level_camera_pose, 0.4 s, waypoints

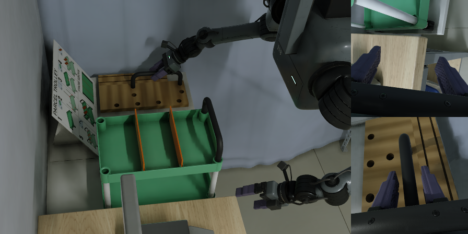R -11 1449 1572, -74 66 -11, -15 -1 99, 40. L 314 1333 871, -71 66 24, 69 72 4, 94. Base. Camera 1519, 4 74 67, 100 -6 0
R497862643426566489485499599040 L579833468429566524569572504094 B500500500

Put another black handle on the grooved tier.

R497862643426566489485499599000 L579833468429567524569572504094
